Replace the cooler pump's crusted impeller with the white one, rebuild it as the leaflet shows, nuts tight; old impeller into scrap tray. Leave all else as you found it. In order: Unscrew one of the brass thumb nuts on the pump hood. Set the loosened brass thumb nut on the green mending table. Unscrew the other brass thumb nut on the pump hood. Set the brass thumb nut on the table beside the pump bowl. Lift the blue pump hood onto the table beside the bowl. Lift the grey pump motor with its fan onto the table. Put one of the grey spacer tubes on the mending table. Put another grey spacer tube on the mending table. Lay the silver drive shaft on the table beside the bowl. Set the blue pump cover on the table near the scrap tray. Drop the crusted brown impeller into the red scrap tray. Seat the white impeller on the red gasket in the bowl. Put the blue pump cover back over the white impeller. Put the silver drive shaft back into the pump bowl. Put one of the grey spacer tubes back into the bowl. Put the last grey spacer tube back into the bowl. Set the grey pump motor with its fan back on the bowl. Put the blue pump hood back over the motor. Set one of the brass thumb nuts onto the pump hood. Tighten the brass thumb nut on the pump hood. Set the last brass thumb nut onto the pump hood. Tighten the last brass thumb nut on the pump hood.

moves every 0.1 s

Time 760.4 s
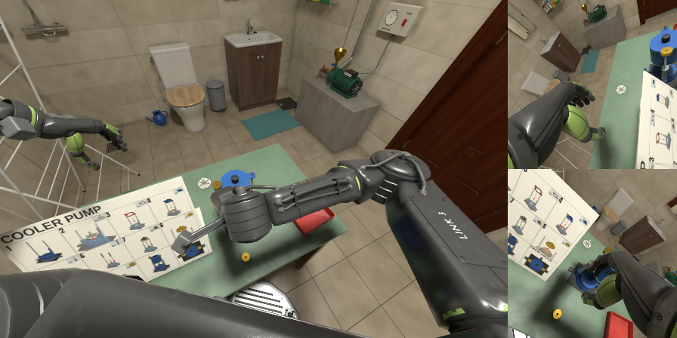C550 R479608303500600500453500588041t514519624i524574625m506575625r490540566l479539560e565565303 L404580330500600500457500409060t515491625i521415626m504416625r488415622l473413609e367556243 E511550

R484466533500506500500e484469506
R487478539500504500500e489464504
R490488543e493473502
R494497535
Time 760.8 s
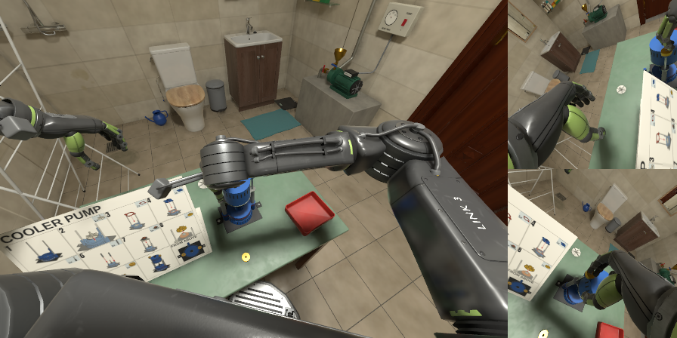C550 R472598319500600499458501591041t514519624i524574625m506575625r490540566l479539560e560552305 L404580330500600500457500409060t515491625i521415626m504416625r488415622l473413609e367556243 E511550

R498503522
R500510510
R501516502
R501515499e498516499
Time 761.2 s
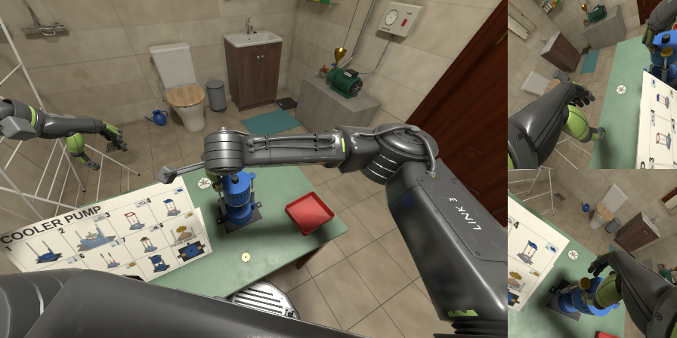C550 R471602326500600499458501591041t514519624i524574625m506575625r490540566l479539560e560554305 L404580330500600500457500410060t515491625i521415626m504416625r488415622l473413609e367556243 E511550

Le500501500
hold
hold
hold
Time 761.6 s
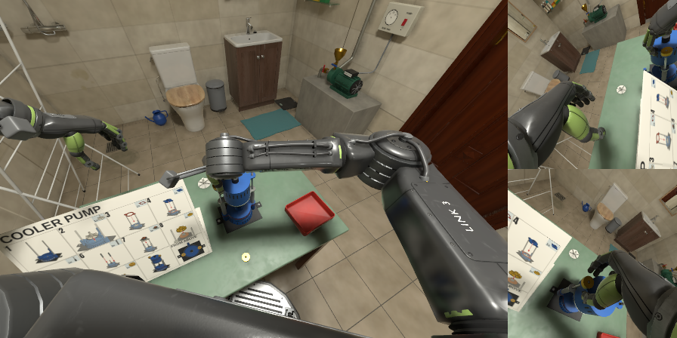C550 R471604326500600500458500591041t514519624i524574625m506575625r490540566l479539560e560557305 L404580330500600500457500409060t515491625i521415626m504416625r488415622l473413609e367556243 E511550

hold
R509502510t501504500i500497500m500497500
R516504517t501505499i500499500m500498500
R519503500t500503500i500497500m500497500
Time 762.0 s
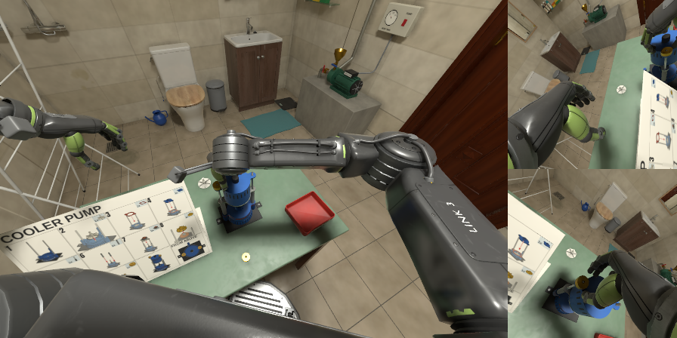C550 R475605330500600500458500591036t515521624i524573625m506573625r490540566l479539560e563558305 L404580330500600500457500409060t515491625i521415626m504416625r488415622l473413609e367556243 E511550

R513500478501500500500t500505499r500500499
R488499470t500500501m500499500r500501500e483498502
R465499476t500505499i500498500m500497499r500500499l500500499e461497504
R460499494t500498501i501495500m500500501r500500501l501500500
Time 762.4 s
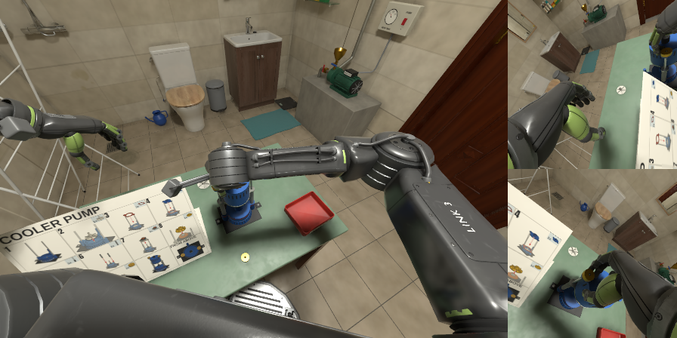C550 R471605322500600501460499591037t515524624i523577626m505575626r490540566l479539559e558558304 L404580330500600500457500410060t515491625i521415626m504416625r488415622l473413609e366556242 E511550

R475499513t500498500i501492499m501496499
R510498524i500499500m500497500l500500501
R538498521m500499500
R541499501i500501500m500501500
